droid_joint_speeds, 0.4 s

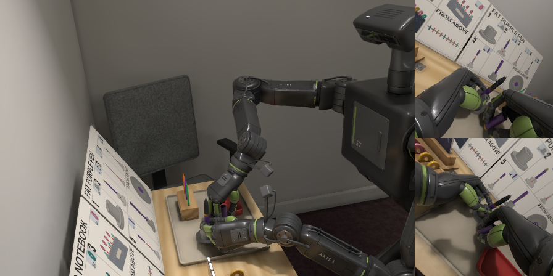R joints 94 29 -104 108 -126 66 -104, 501 -41 33, -1 -2 -100, 97 25 -1, 8, tips 15 36 125, 24 57 125, 6 60 125, -10 43 56, -22 42 51. L joints 18 12 -27 106 18 -38 82, 555 -8 57, 34 -90 -28, -94 -35 -1, 0, tips 15 -39 123, 16 -60 125, 7 -45 63, -10 -43 56, -22 -42 51. Torso joints 299. Base. Camera 721 919 723, -17 -90 -41, -97 22 -7

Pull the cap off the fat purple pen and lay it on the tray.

[-0.04, 0.00, -0.03, 0.00, -0.07, -0.03, 0.01, 1.00, 0.000, 0.000, 0.000, 0.000, 0.000, 0.000, 0.000, 0.000, 0.000, 0.000, 0.000, 0.000, 0.000, 0.000, 0.000, 0.00, 0.00, 0.00, 0.00, 0.00, 0.00, 0.00, 0.99, 0.000, 0.000, 0.000, 0.000, 0.000, 0.000, 0.000, 0.000, 0.000, 0.000, 0.000, 0.000, 0.000, 0.000, 0.000, 0.000, 0.000, 0.000, 0.000]
